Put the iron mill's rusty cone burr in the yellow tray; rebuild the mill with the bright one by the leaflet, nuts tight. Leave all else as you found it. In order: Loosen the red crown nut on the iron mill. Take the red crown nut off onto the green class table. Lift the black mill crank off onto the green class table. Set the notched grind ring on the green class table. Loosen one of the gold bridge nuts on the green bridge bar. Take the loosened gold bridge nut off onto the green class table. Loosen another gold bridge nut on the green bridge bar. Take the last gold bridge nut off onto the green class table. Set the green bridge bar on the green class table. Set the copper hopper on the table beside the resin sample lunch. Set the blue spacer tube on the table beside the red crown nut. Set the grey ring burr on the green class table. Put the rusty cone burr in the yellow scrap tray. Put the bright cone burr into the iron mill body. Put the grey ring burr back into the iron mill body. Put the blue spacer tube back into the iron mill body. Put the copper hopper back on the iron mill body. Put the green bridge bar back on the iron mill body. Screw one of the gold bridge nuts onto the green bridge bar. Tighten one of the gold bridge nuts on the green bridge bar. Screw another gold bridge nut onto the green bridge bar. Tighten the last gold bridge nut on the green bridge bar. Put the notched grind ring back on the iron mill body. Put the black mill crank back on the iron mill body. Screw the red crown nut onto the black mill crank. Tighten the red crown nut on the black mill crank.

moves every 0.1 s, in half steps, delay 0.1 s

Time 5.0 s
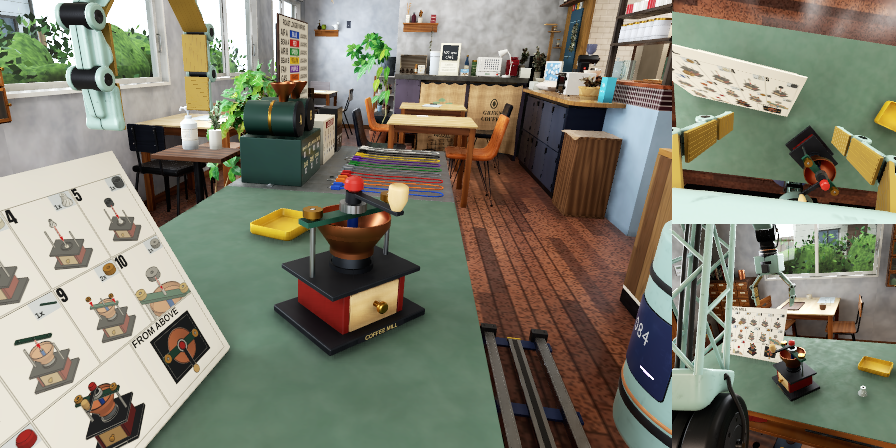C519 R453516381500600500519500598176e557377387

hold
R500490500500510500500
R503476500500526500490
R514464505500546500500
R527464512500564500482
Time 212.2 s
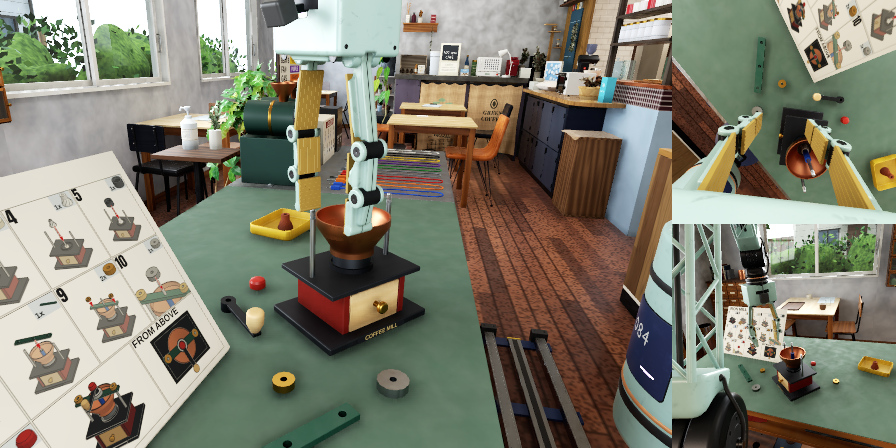C519 R500539377500600502440499580083e577365385

R472512396496500502480
R472524399
R474542406496498502485
R477562417
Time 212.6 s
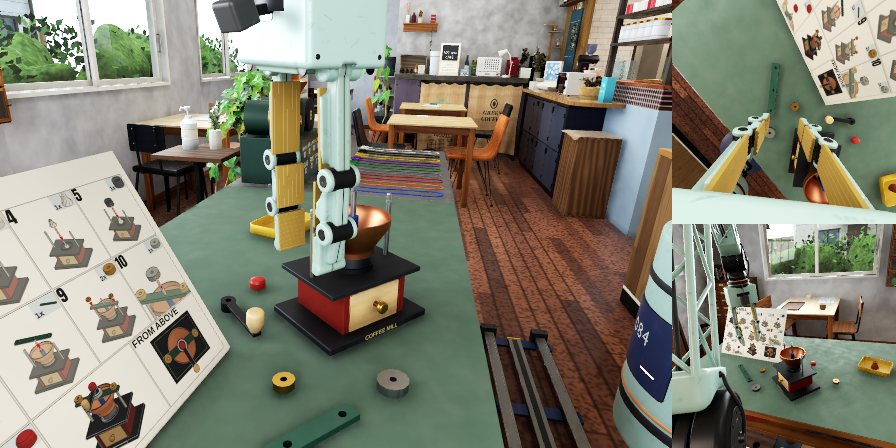C519 R494543355500600502440498580054e571369374

R481580433494500500494
R488594452
R491596469
R497590483
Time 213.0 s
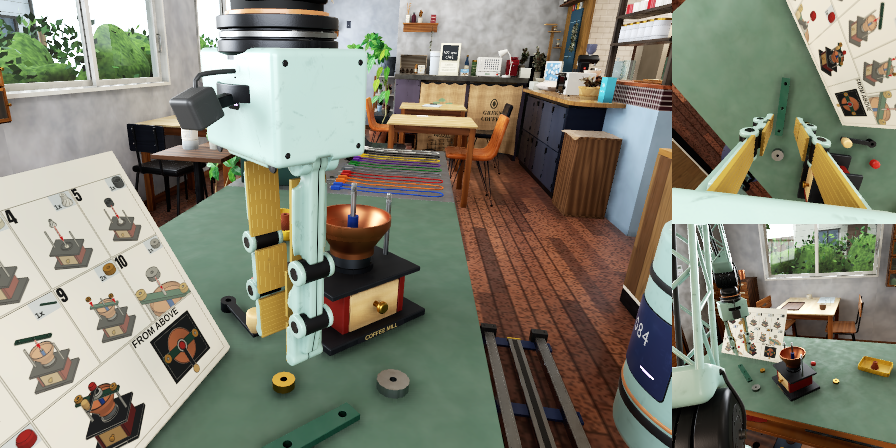C519 R491561343502600502440500580043e558379363

R500574494
R500552500
R500530500
hold
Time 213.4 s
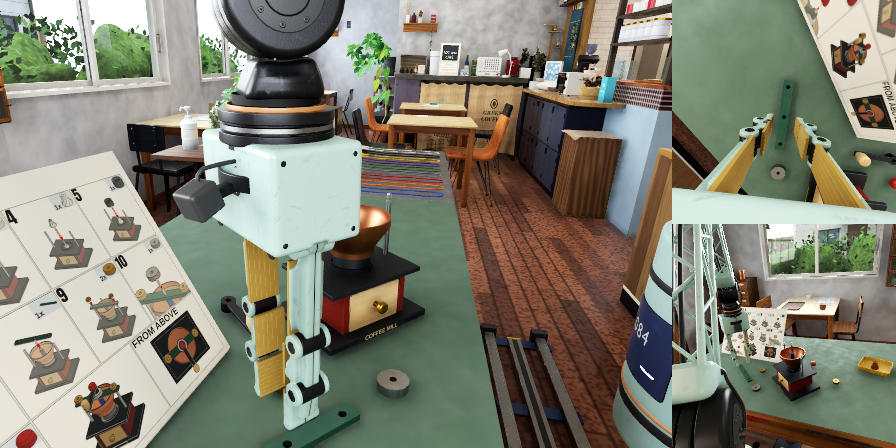C519 R490574341501600500440500580043e548388359

hold
hold
hold
R500514500
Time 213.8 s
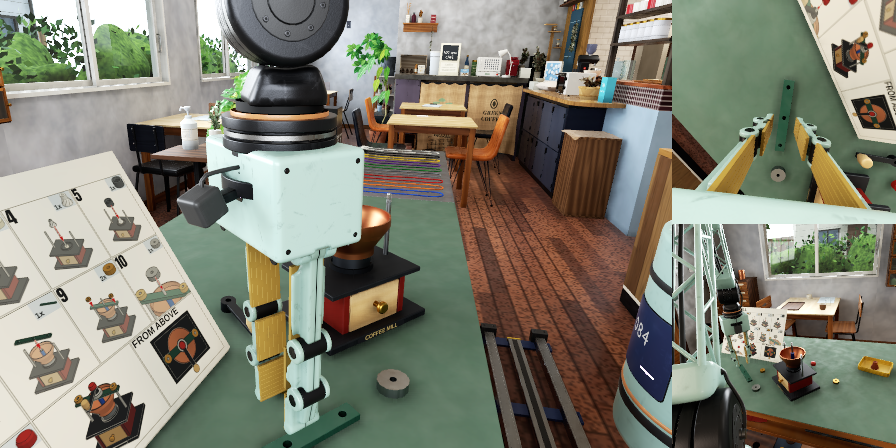C519 R490575341500600500440500580043e547389359

R500528500
R500546500
R500552500
R500548500
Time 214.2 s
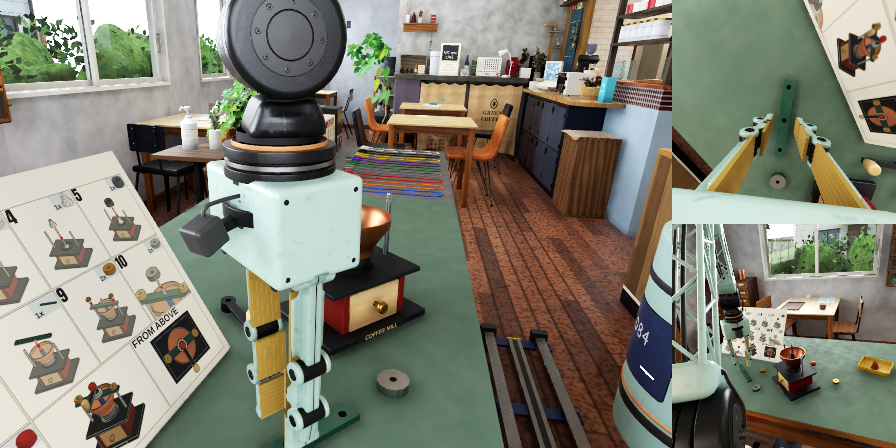C519 R491582341501600500440500580043e543392358

R500532500
R503514500
R500504500
hold
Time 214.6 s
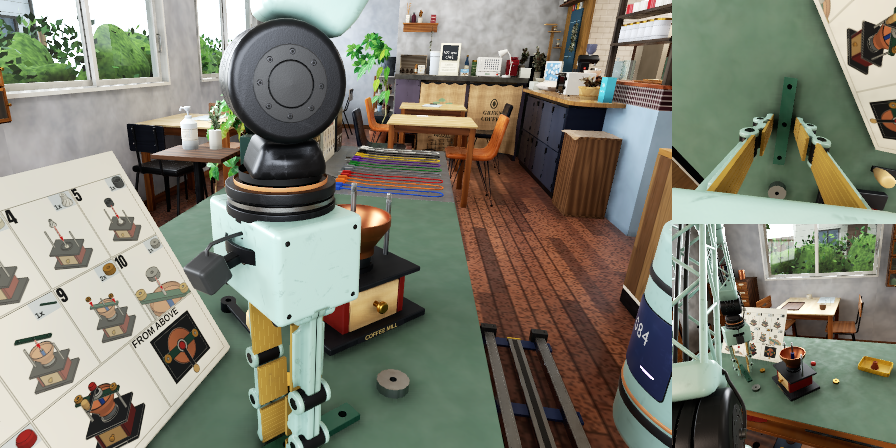C519 R491588341501600500440500580043e538397357

R500500500500500500460
R500500500500500500460
R500500500500500500460
hold
R500500500500500500468
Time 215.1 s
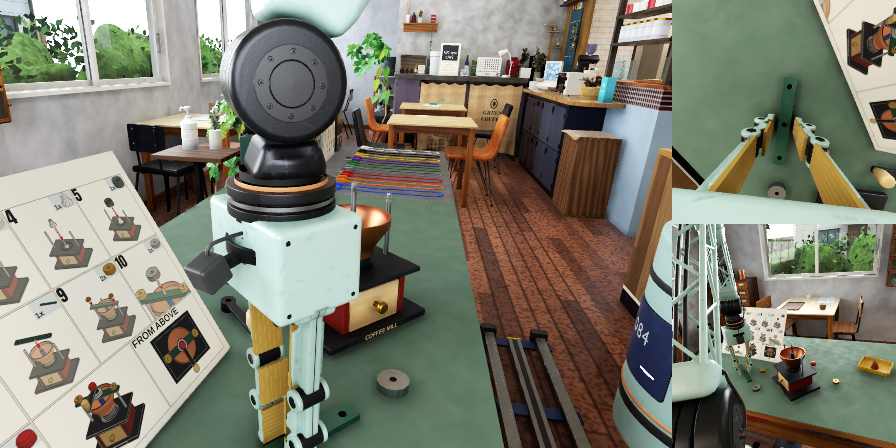C519 R491588341500600500440500580032e538397357

hold
hold
hold
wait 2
R500484500
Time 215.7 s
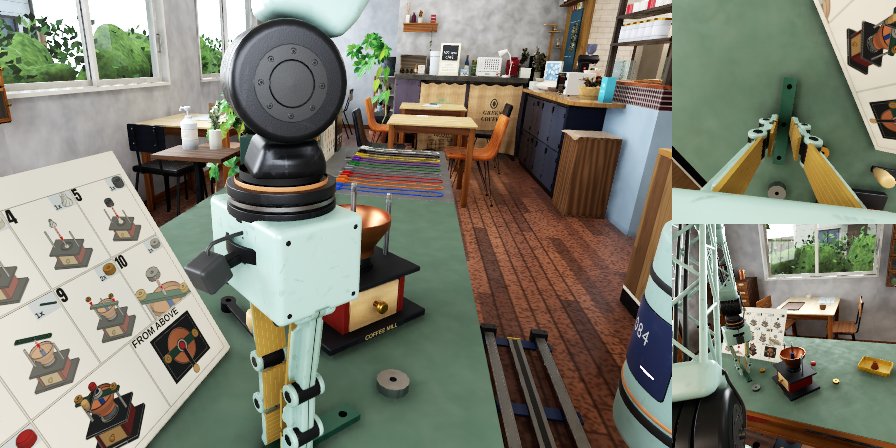C519 R491588341500600500440500580023e538397357

R500464500
R502436507
R503416517
R509408537500500500500
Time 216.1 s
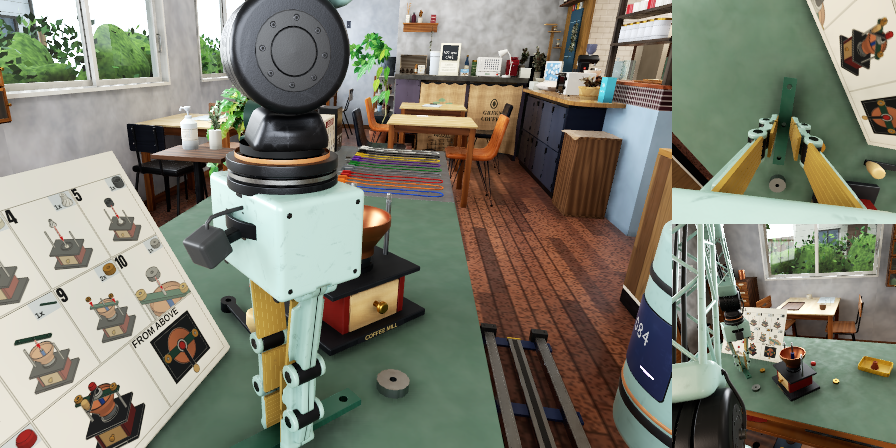C519 R491581342500600500440500580023e543392358

R515412556
R520424575
R522434584
R525442590
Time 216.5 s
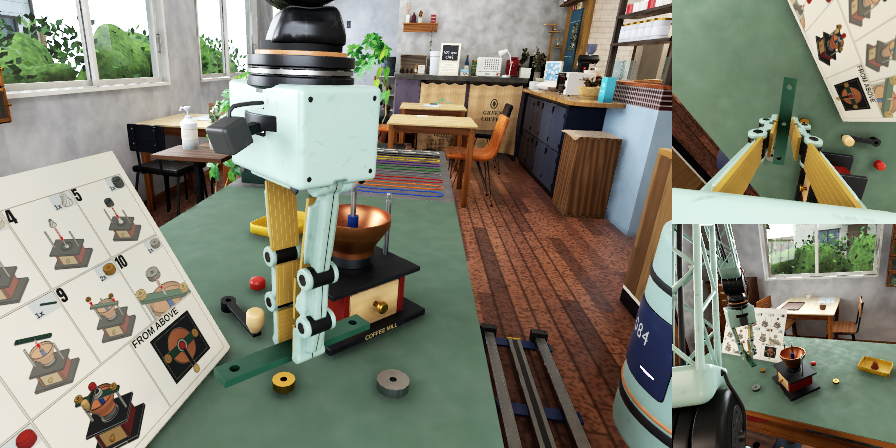C519 R494562353499600499440500580023e557379369

R525442590
R525440590
R525440593
R525440593
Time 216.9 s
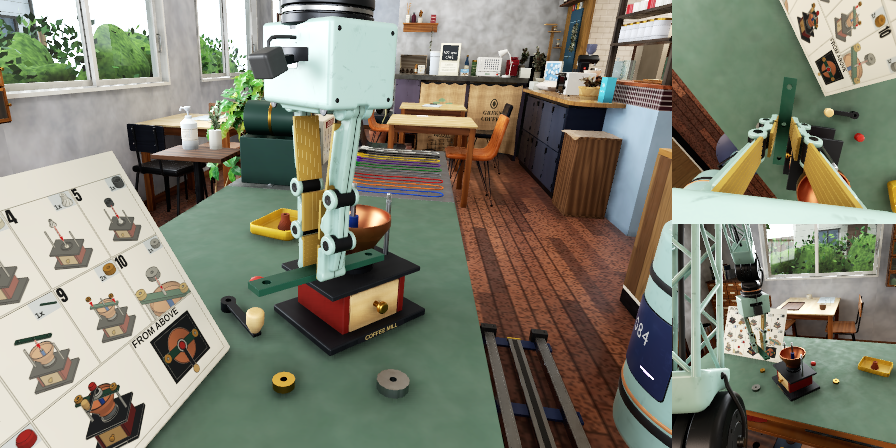C519 R499550372499600498440501580023e569370382

R523442591
R525442590
R525442590
R523444586
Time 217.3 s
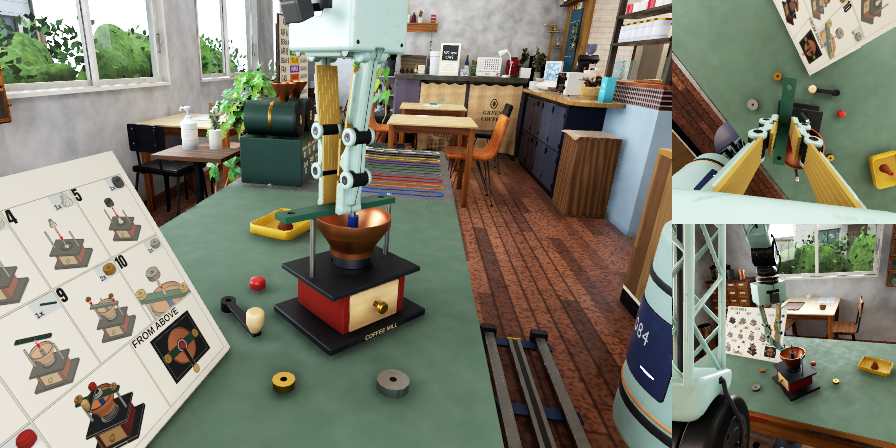C519 R504537391499600498440501580023e582363392

R520452575
R514476555
R508502535
R503522517
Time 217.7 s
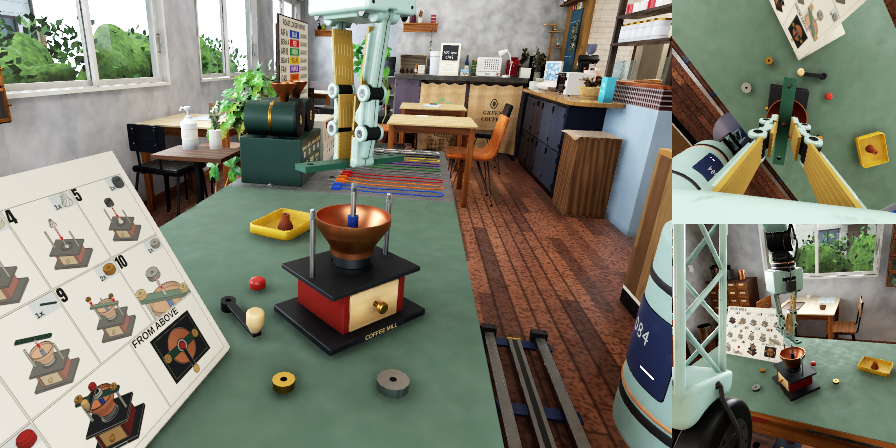C519 R509527407499600498440501580023e592359398

R502528507
R499518501
R500506500
hold
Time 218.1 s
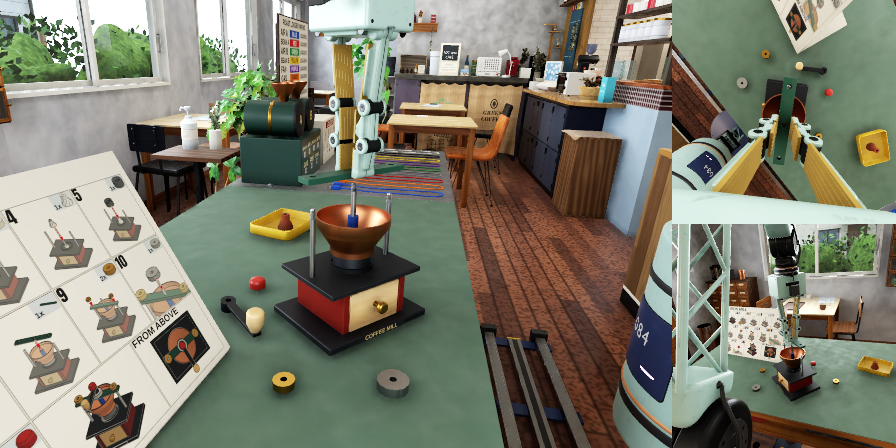C519 R509532409500600500440500580023e588361399

hold
R500502500
R500506500
R500512500
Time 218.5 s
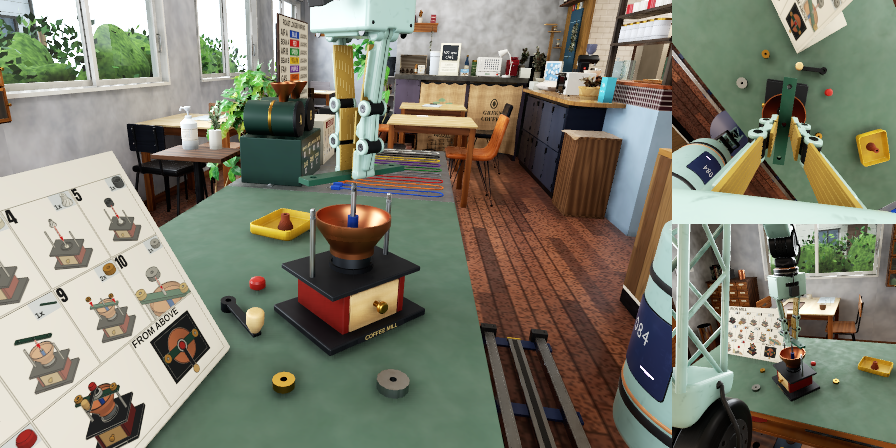C519 R509532409500600500440500580023e588361399

R500516500
R500520500
R500524500
R500530500
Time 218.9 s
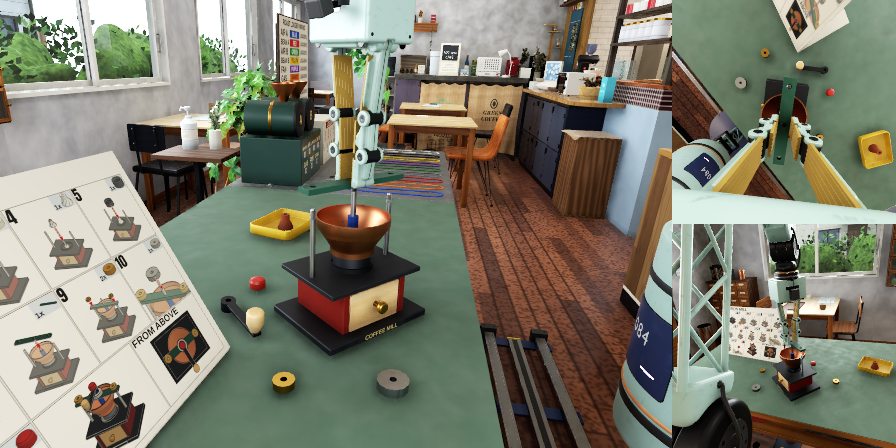C519 R509536409500600500440500580023e585362400

R500536500
R501530501
R500524500
R500518500
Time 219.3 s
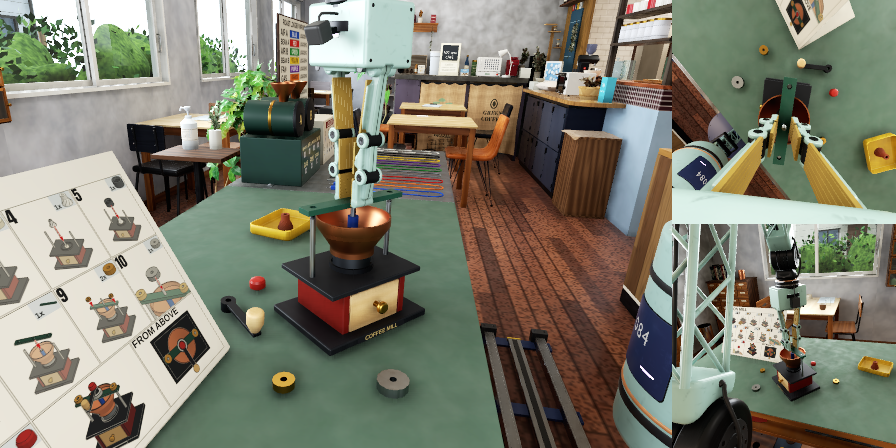C519 R509543409500600500440500580023e580365400

R500516500
hold
hold
hold
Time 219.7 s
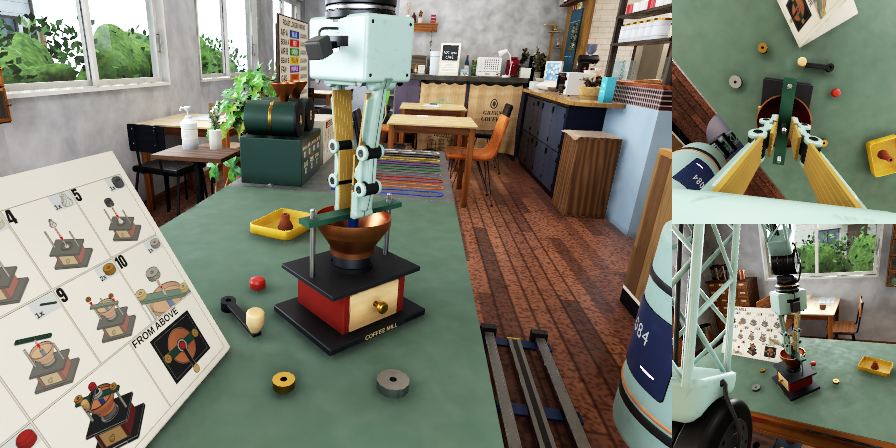C519 R509547409500600500440500580023e577366401

R500502500500500500518
hold
hold
hold
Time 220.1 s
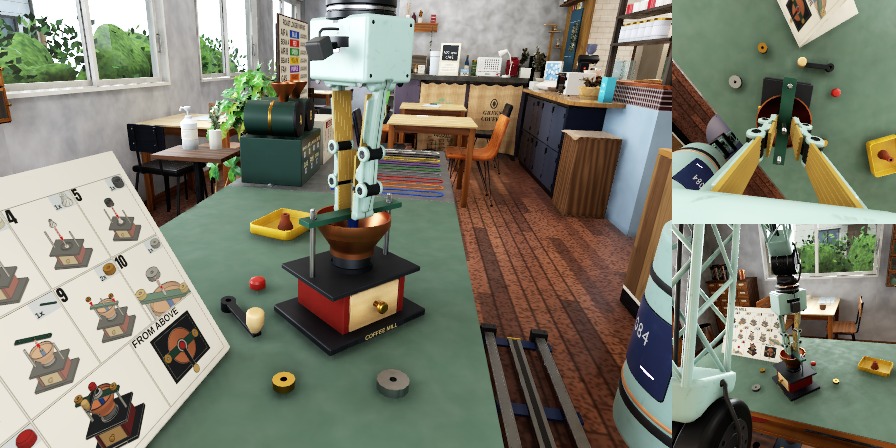C519 R509547409500600500440500580034e577366401

hold
hold
R500492500
R500480500
R500464497500494500500
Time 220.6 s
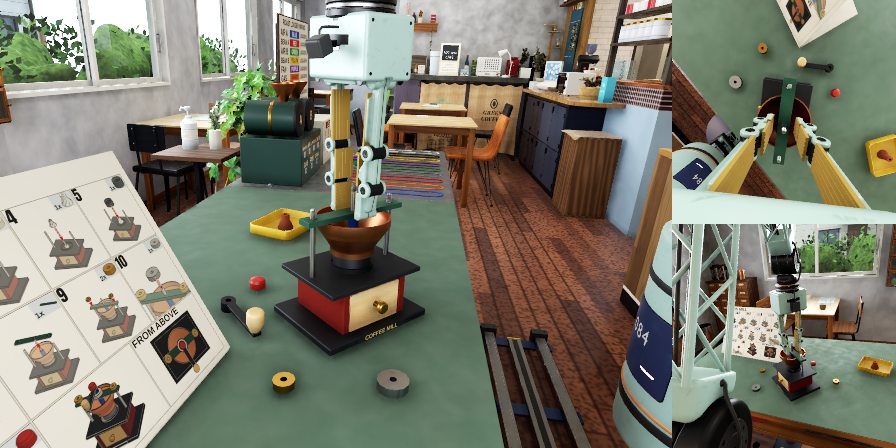C519 R509546409500600500440500580042e577366401

R497450494500480500500
R493448485500466500500
R485460469500458500500
R473484447500452497500
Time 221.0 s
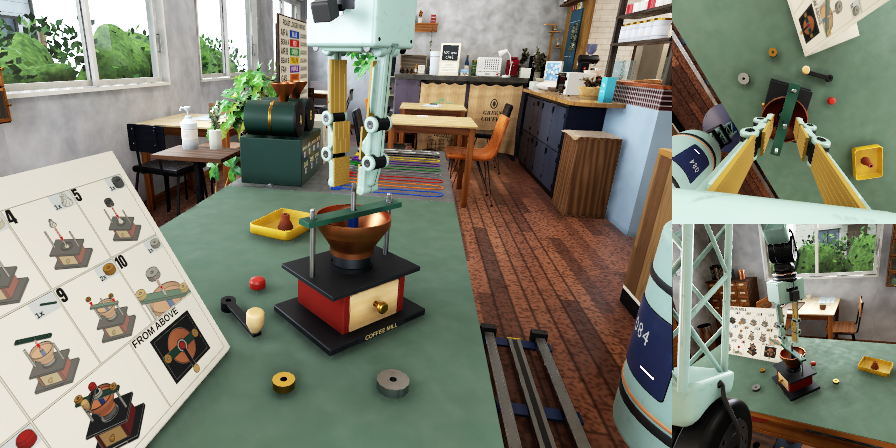C519 R508536407499600500427499568042e585362399

R464510430500450497500
R458532419499452499500
R458538416499452501500
R460540415499452501503
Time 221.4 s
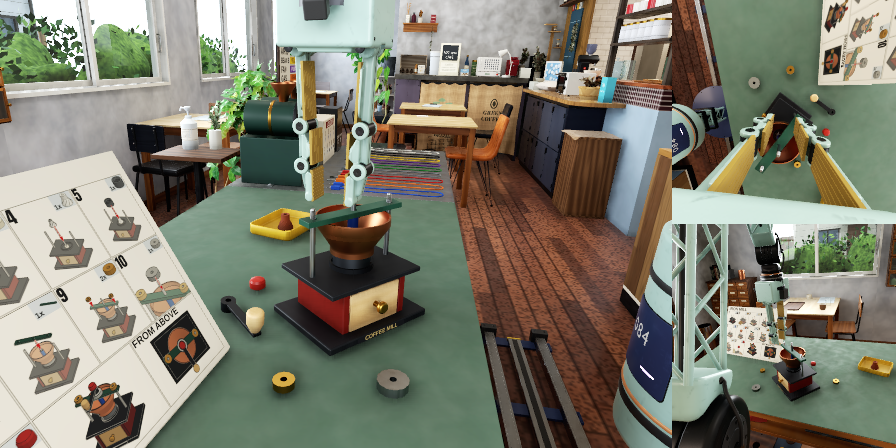C519 R500538392501600501407500537042e579364392

R460542415496452502500
R460548417496450502500
R463560426496448502500
R469572437496446502500
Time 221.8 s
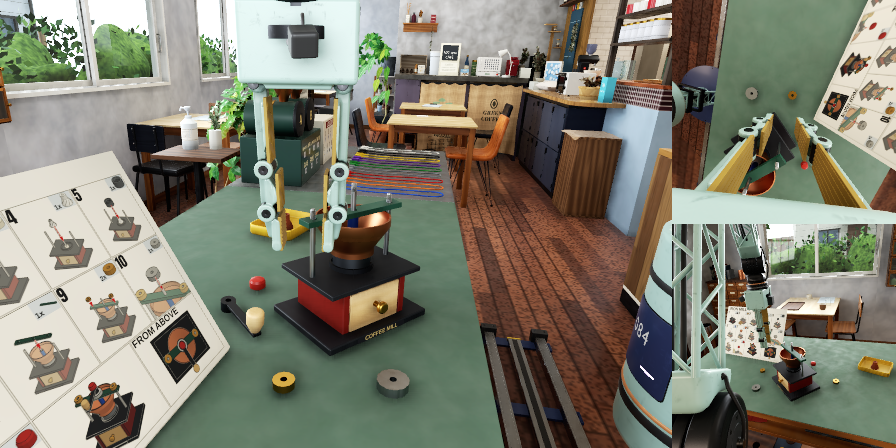C519 R492548374501600502400501501045e567371383

R476586452497444503500
R485586469496450504500
R494580483496458504500
R497562494497472503500
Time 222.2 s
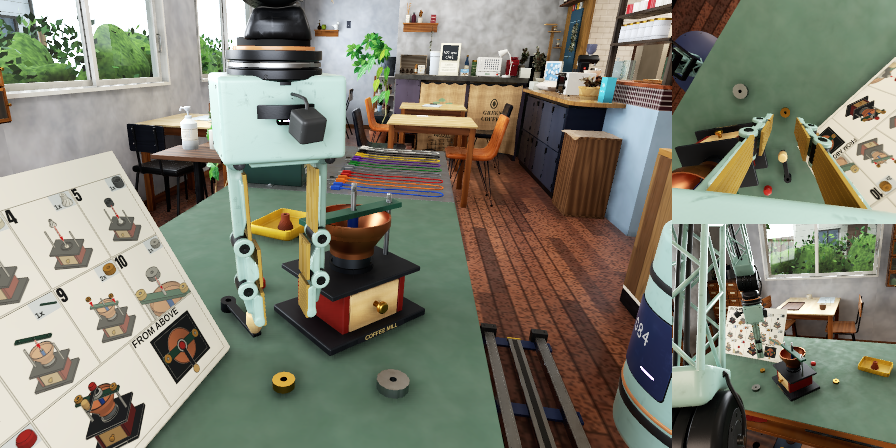C519 R487565365501600501407502463045e553381375

R500544497497488503500
R500526500
R501510501499500501500
hold
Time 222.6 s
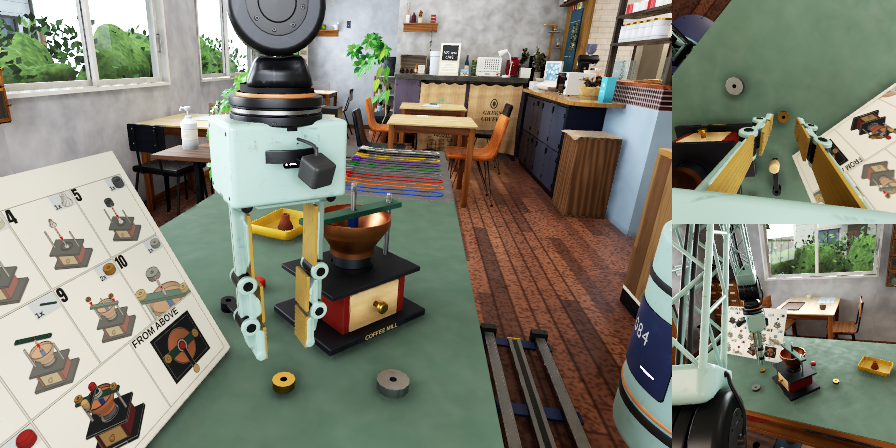C519 R487573364500600500411500455045e546387374

hold
R500514500
R500532500
R501552499
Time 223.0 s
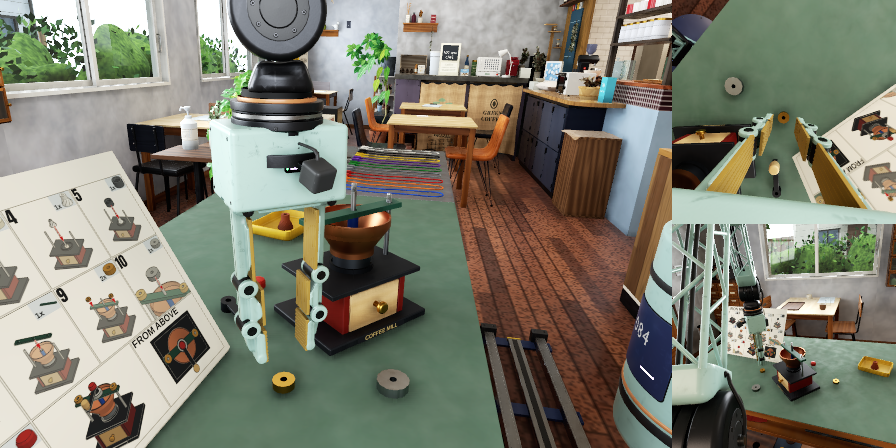C519 R487575364500600500411500455045e545387374

R503560500
R500552500
R500534500
R500514500
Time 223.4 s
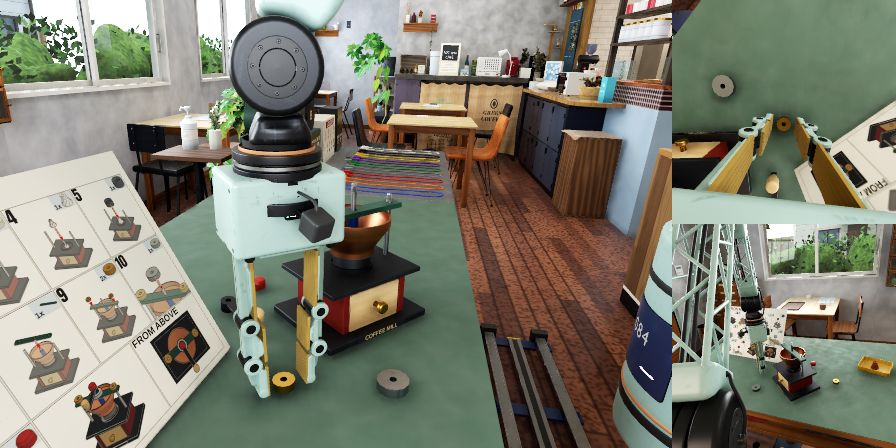C519 R487587364501600500411501455045e537395373

hold
hold
R500500500500500500460
R500500500500500500460
R500500500500500500460
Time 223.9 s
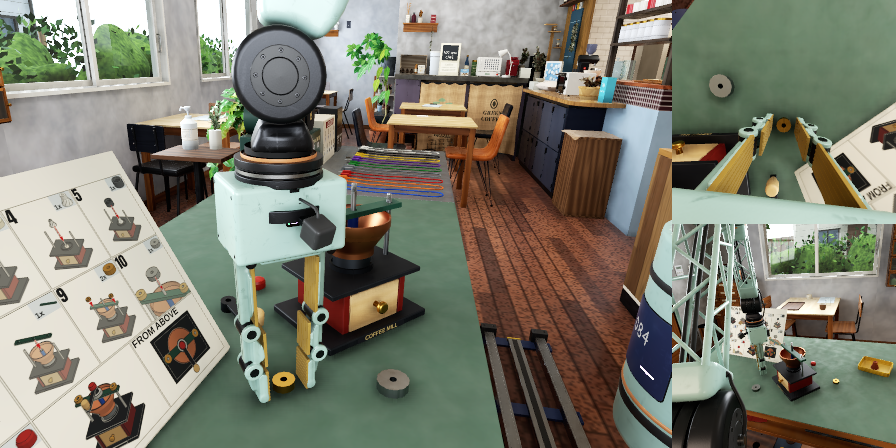C519 R487588364500600500411500455045e536396373

R500500500500500500464
hold
hold
hold
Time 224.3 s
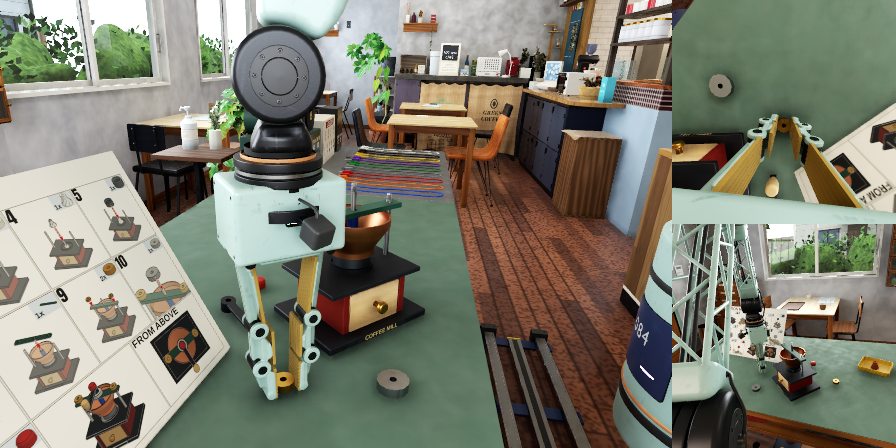C519 R487588364500600500411500455025e536396373

hold
R500484500500498500500
R500464500500496500500
R501436501500486500500
R500418503500478500500
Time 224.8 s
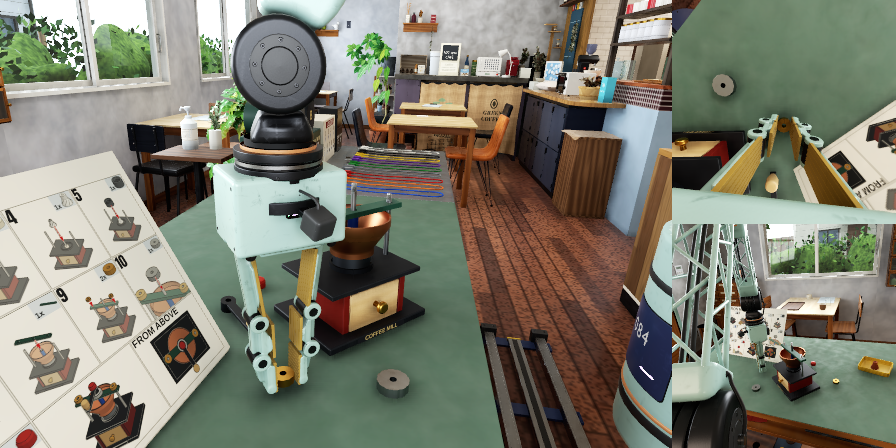C519 R487584364500600500412500453025e538394373

R503402511499472499500
R503396520500468497500
R506398534500466497500
R511402546501466499500
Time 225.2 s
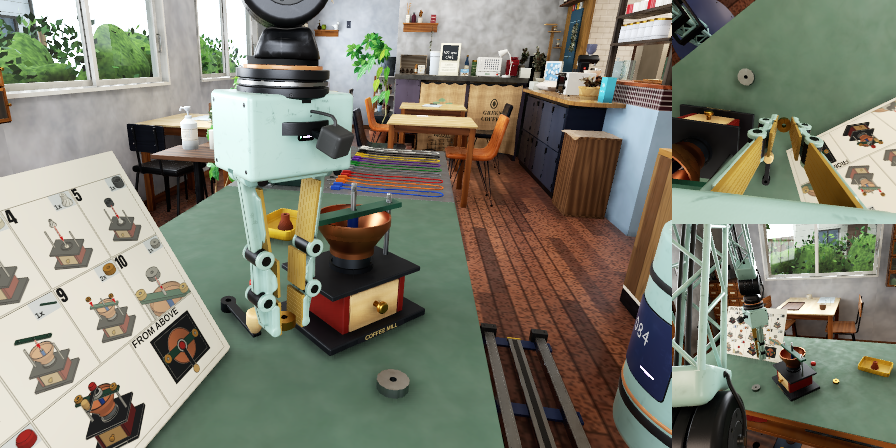C519 R488564367499600500423499436025e553381377

R514410560501466499500
R516418570503466497500
R515426577501468496500
R517430580503468497500
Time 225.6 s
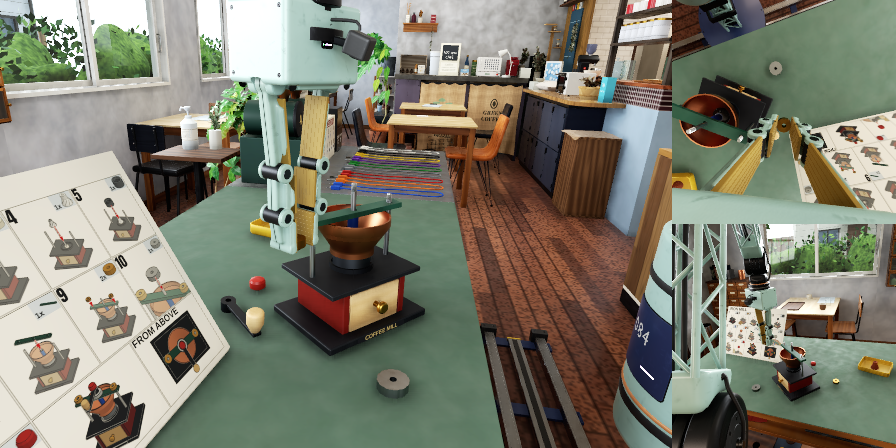C519 R490544379498600499442499419025e568370385

R516440576503470497500
R514458563503474497500
R508492546504476498500
R505522530504478498500
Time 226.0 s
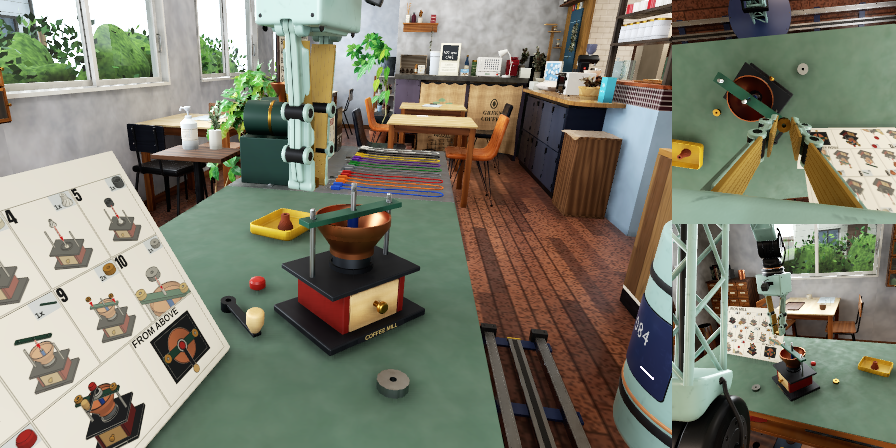C519 R494532394499600498461498408025e579365393

R502536513503486500500
R502534504501494499500
R503520500
hold
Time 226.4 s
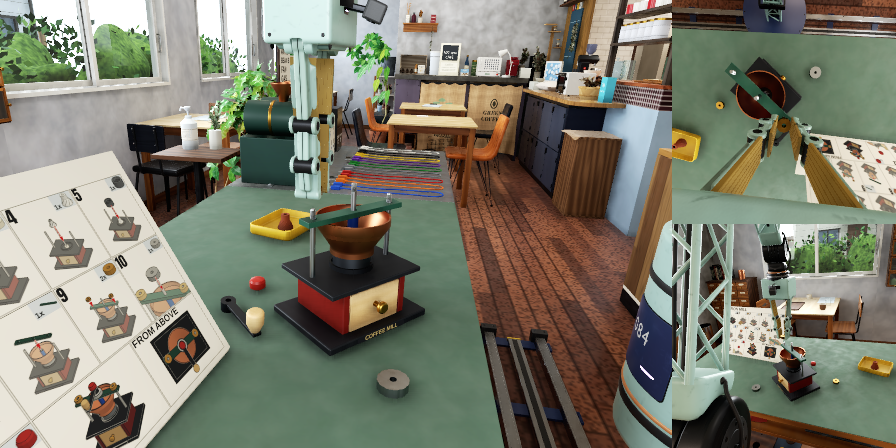C519 R495537398500600500472500404025e575367395

hold
hold
R499504501
R500510503
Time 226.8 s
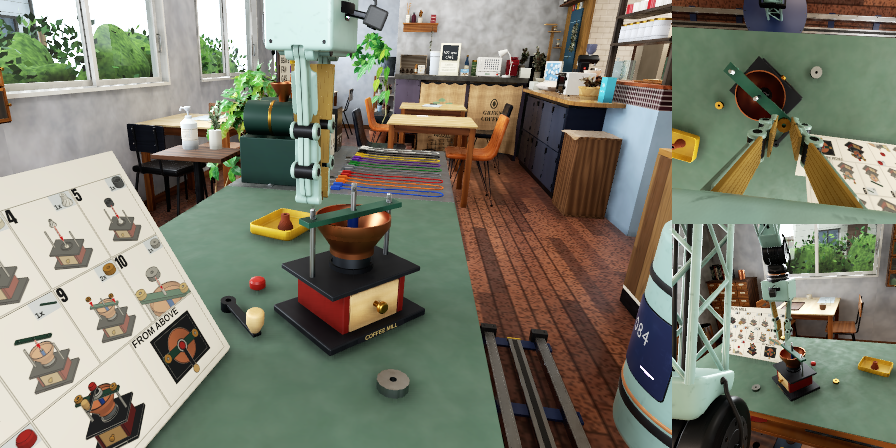C519 R495538398500600500472500404025e574367395

R500516500
R500518500
R500518500
R500520500501504501500
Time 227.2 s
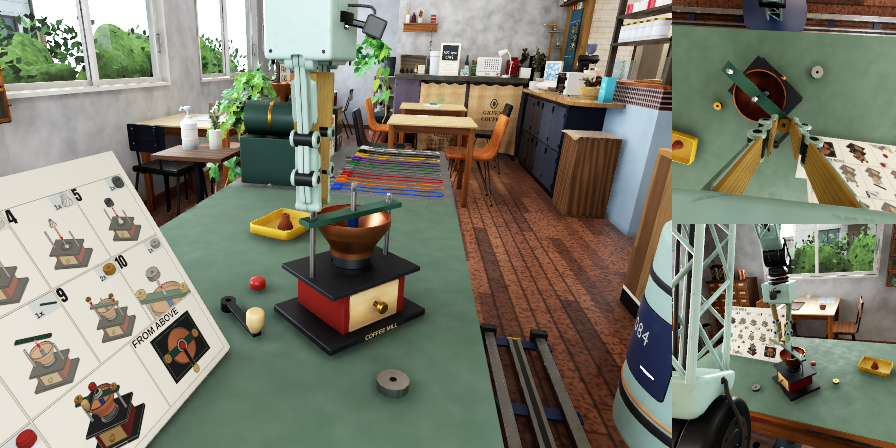C519 R495541398500600500472500404025e572368395

R500512500501534501500
R500504500500564500500
R500504500500578500500
R500504500500582500500
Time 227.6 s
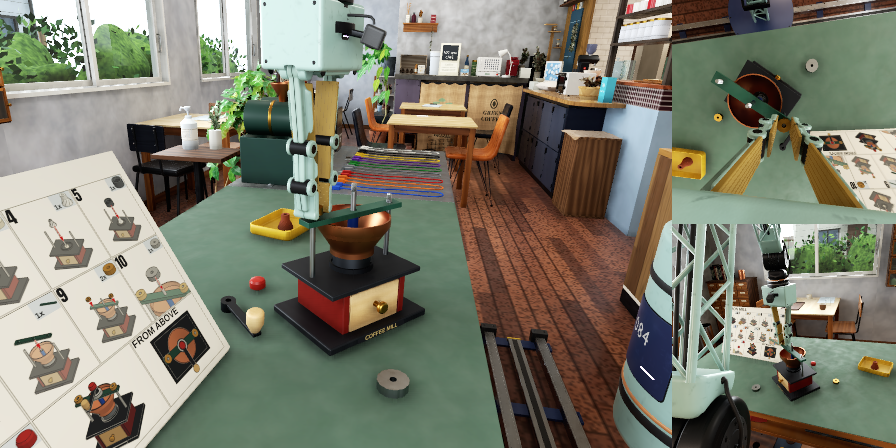C519 R495543398500600500449500414025e571369395

R500502500500582500500
R499502501500580500500
R500502500500580500500
R500502503500582500500
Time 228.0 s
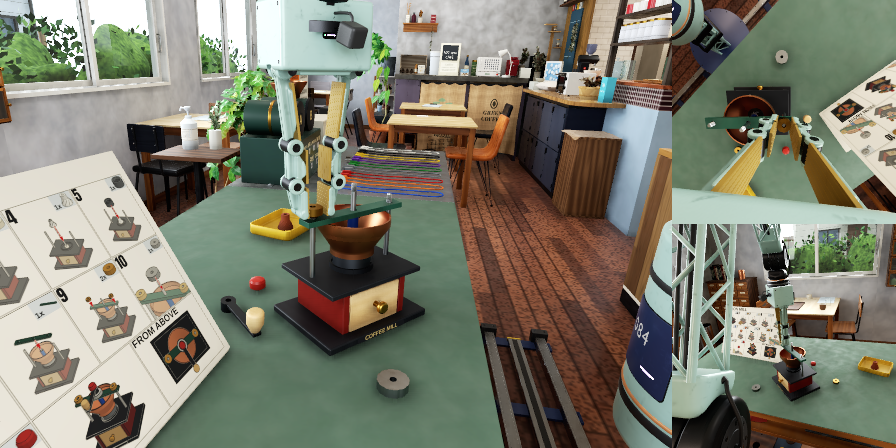C519 R495544398500600500409500459025e571369395

R501502501500580500500
R501502501500580500500
R501502501500582500500
R501502501500582500500
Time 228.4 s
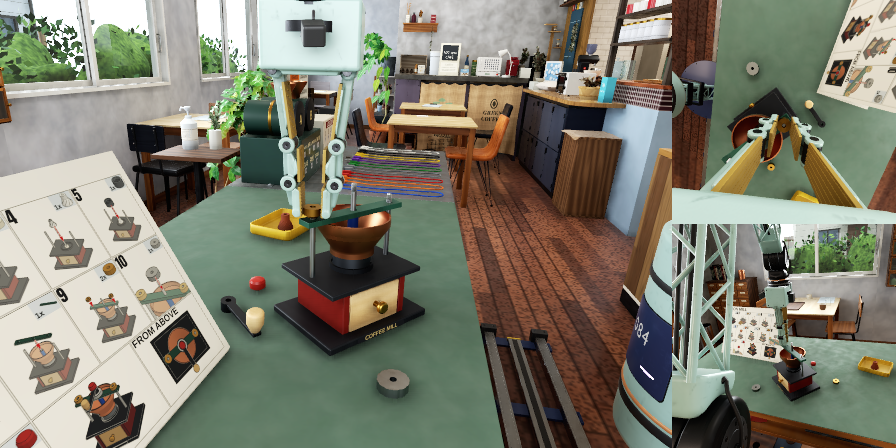C519 R495544398500600500402500519025e571369395

R501502501500580500500
R501502501500580500500
R501502501500582500500
R501502501500582500500
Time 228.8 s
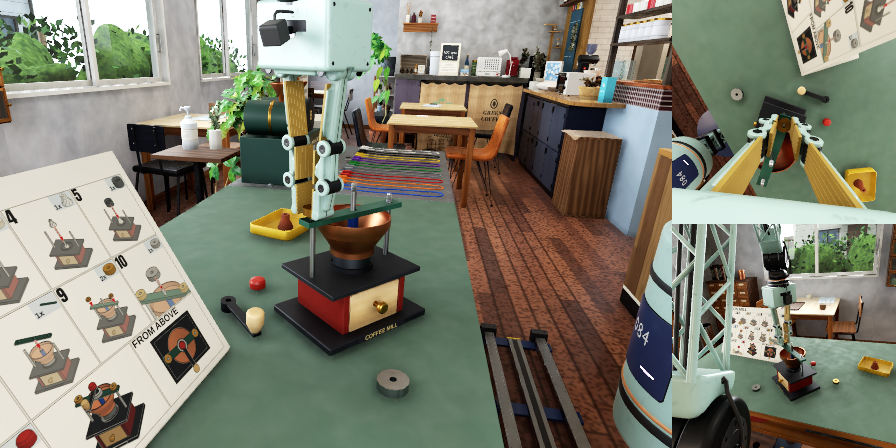C519 R494544398500600500431500572025e571369395

R501502501500580500500
R501502501500580500500
R503502500500580500500
R503502500500582500500
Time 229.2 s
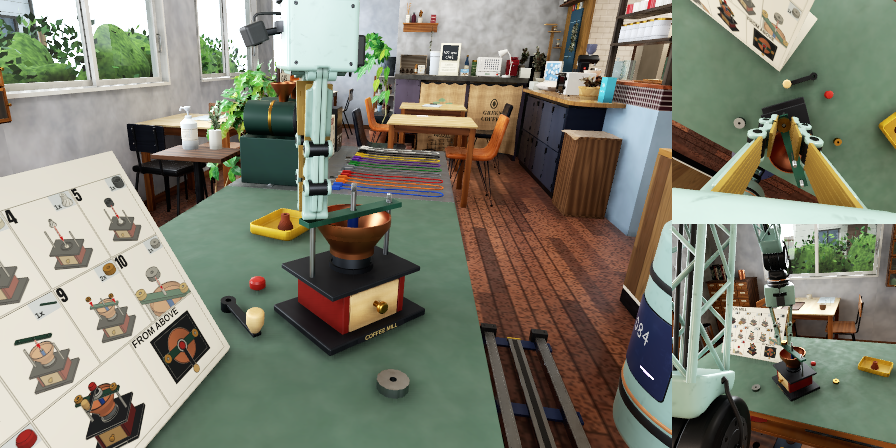C519 R494544398500600500485500599025e571369395

R503502500500580500500
R503502500500580500500
R503502500500580500500
R503502500500582500500
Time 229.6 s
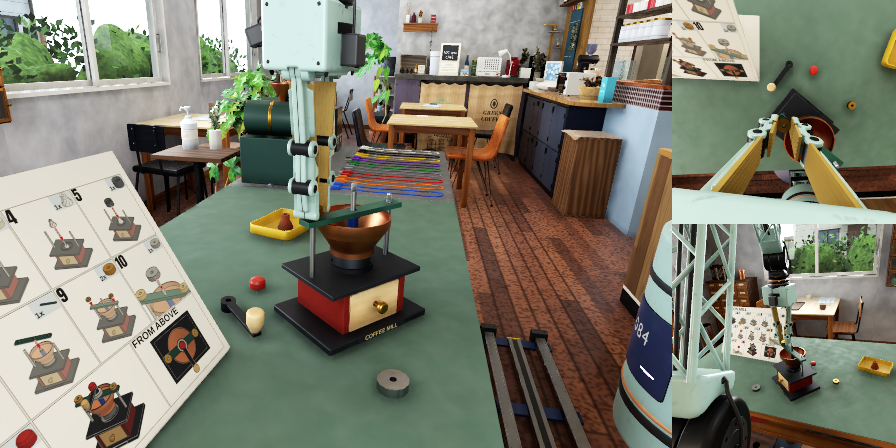C519 R494544398500600500544500590025e571369395

R503500500500580500500
R501500499500580500500
R501500499500580500500
R501500499500582500500
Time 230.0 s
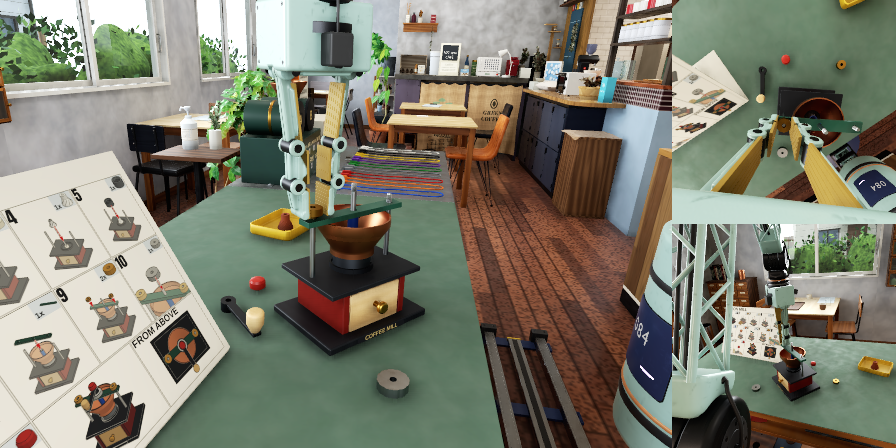C519 R495544398500600500588500548025e571369395

R501500499499582501500
R501500499500580500500
R501500499500580500500
R501500499499580501500
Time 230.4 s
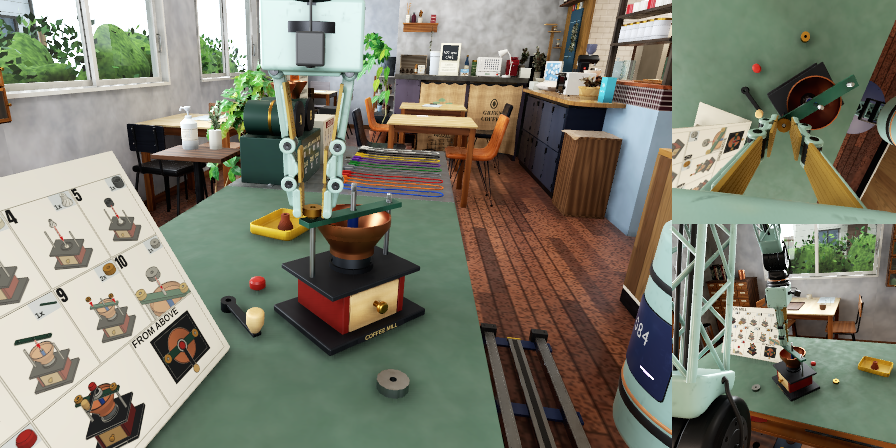C519 R495544398500600501599500488025e571369395

R500500500499582501500
R500500500499582501500
R500500500500580500500
R499500499500580500500
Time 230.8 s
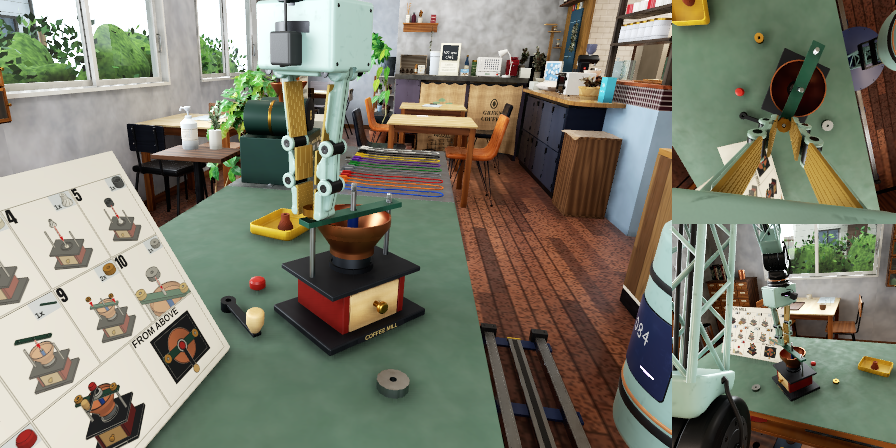C519 R495544398500600500574500433025e571369395

R499500499499578501500
R500500500499574501500
R500500500500548500500
hold
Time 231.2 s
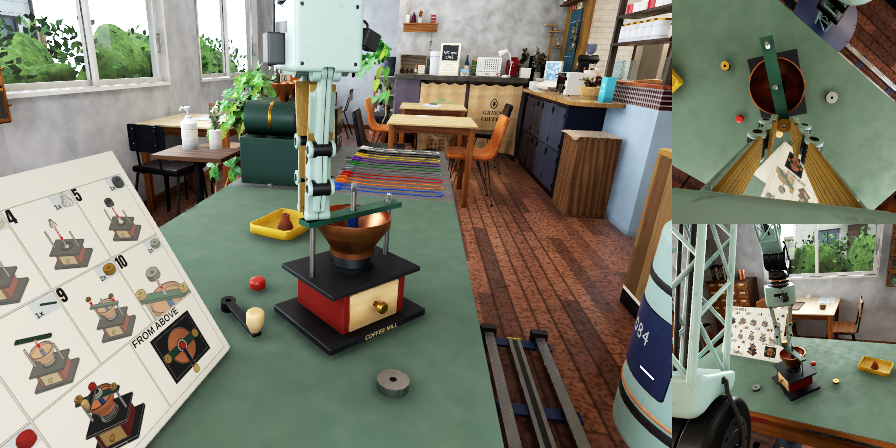C519 R495544398500600500524500403025e571369395

hold
hold
R500500500500500500513
hold
